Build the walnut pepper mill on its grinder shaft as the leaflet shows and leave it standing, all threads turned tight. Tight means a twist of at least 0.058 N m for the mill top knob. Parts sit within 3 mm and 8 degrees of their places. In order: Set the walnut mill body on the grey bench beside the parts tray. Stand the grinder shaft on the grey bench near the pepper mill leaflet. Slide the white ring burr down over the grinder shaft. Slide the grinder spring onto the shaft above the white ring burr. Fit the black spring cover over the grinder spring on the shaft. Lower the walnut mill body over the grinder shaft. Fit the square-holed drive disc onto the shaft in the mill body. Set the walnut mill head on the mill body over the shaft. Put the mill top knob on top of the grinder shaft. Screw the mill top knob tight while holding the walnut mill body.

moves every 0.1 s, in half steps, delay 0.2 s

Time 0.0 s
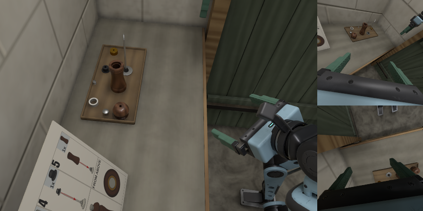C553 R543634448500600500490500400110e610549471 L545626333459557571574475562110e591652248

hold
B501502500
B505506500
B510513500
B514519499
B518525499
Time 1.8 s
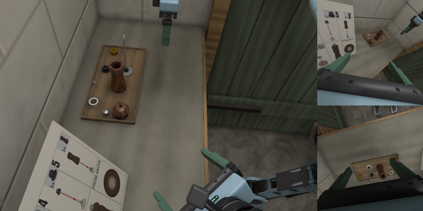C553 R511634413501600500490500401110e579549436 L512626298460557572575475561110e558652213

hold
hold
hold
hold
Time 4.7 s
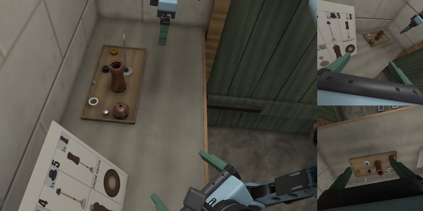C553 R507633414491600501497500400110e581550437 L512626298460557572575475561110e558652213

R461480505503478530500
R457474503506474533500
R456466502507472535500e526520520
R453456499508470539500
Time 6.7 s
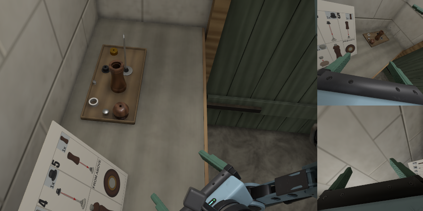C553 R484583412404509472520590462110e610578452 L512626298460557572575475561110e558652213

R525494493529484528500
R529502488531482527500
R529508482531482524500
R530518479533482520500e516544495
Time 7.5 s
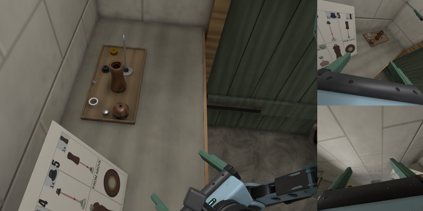C553 R495585407414494449488599508110e617596452 L512626298460557572575475561110e558652213

R523554477537484509500e507544492
R520564480538486506500e503546490
R516564482538486506500e503542490
R513570485538488503500e499542488
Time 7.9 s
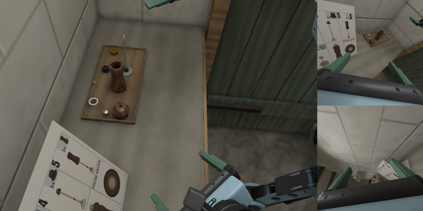C553 R500597402421503438477592533110e619606451 L512626298460557572575475561110e558652213

R510570487538490503500e497542487
R508572491537492502500e495542487
R505572493537492499500e492540486
R503570498536494497500e492536486
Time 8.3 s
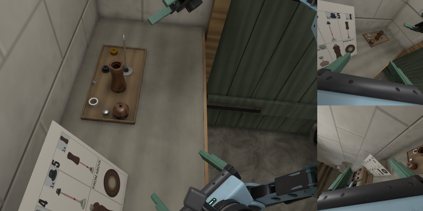C553 R503612398426519435471578556110e618616448 L512626298460557572575475561110e558652213

R500568503536496497500e490534485
R498568504535498496500e490536485
R496560508533500497500e488532484
R495558509532500495500e488530484
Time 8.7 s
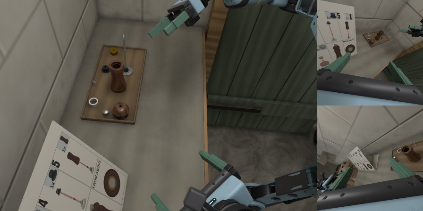C553 R503627398429537440469560573110e616624444 L512626298460557572575475561110e558652213

R494554512531500494500e485528484
R493550513529502495500e485528484
R491544515528504496500e488526484
R491540515526504495500e486524486
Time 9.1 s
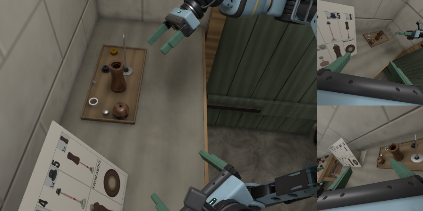C553 R502640400431552451471542586110e614631441 L512626298460557572575475561110e558652213

R492536516525506496500e486522485
R492532516523506497500e488522484
R492524516522506496500e486520486
R493522513520506497500e486516485
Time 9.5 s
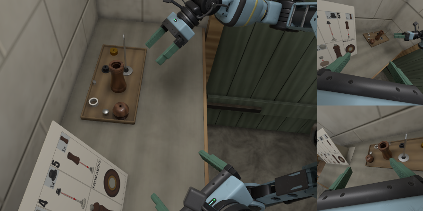C553 R500648404431563464475526593110e611636437 L512626298460557572575475561110e558652213

R493520513518506496500e489516489
R493516513516506498500e489514489
R494514512513506497500e491512489
R496508511512504499500e493510491
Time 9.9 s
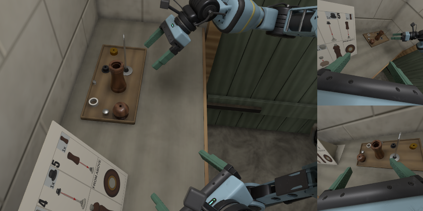C553 R499653407431569477480512597110e608639435 L512626298460557572575475561110e558652213

R497510510512504499500e493510491
R496508508510504500500e492508493
R495504507507504499500e493506495
R498504504504502499500e495504497
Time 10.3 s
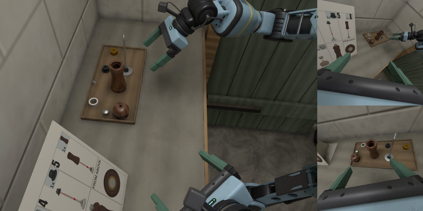C553 R498655409431571486483503599110e607641433 L512626298460557572575475561110e558652213

R500502503504502499500e498502497
hold
hold
hold
